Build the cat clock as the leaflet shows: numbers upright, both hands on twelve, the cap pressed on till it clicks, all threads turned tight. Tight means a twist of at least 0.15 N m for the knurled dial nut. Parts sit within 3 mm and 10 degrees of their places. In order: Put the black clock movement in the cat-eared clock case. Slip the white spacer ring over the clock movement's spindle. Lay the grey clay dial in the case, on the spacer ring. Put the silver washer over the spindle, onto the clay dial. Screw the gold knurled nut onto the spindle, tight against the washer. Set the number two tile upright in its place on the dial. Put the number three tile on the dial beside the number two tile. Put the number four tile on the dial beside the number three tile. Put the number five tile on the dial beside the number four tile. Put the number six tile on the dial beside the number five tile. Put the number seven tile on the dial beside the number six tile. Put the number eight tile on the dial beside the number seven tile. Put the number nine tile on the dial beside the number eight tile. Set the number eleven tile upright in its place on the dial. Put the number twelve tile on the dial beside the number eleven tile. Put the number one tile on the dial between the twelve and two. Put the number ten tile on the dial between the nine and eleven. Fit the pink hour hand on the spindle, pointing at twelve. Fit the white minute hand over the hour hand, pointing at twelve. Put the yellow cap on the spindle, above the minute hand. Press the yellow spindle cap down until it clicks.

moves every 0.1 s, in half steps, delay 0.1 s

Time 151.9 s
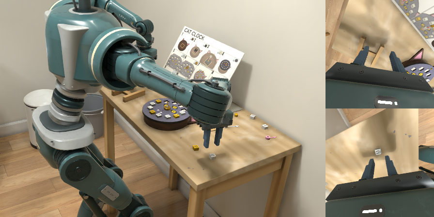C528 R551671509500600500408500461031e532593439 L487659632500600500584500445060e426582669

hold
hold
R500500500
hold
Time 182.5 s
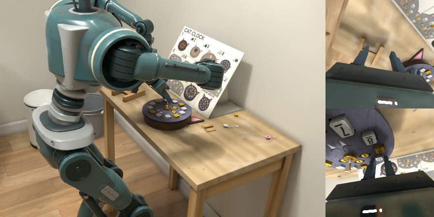C528 R514668591548582531448498585024e546612527 L487659632500600500584500445060e426582669

R530460486497480505500
R564468471493458507500
R585486458490442510507e547436350
R591500455488432511500e531440339
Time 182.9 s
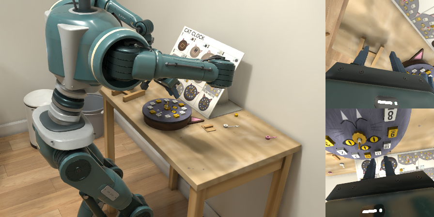C528 R523662587538584538432499573024e552605515 L487659632500600500584500445060e426582669

R583508457488428511500e509448363
R574510461487430509500e498450400
R566508464487434505500e495454434 Le500498500
R563508467486434503500e494466458 Le500498500
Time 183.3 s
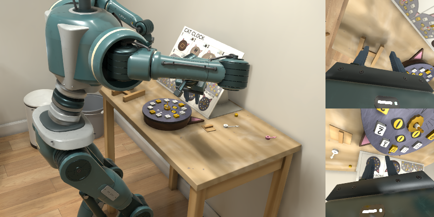C528 R540664578512590541405498531031e555593487 L487659632500600500584500445060e426582669

R560510465486434501500e494482473
R562510465485432499500
R564510463485430499500
R567510460485426495500
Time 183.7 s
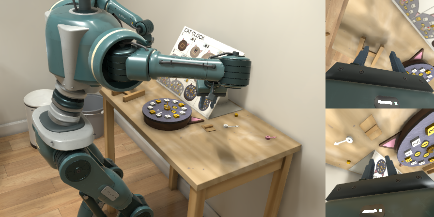C528 R554666570494594533401499484031e554589481 L487659632500600500584500445060e426582669

R569512458484426493500
R571512457486424491500
R575510458487424488500
R579512456489424486500
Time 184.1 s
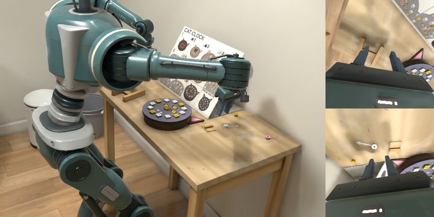C528 R569668562485597517423499436031e555591483 L487659632500600500584500445060e426582669

R583512455489424484500e504500528
R589512454491424484500
R597512454494426483500
R602516451496430482500
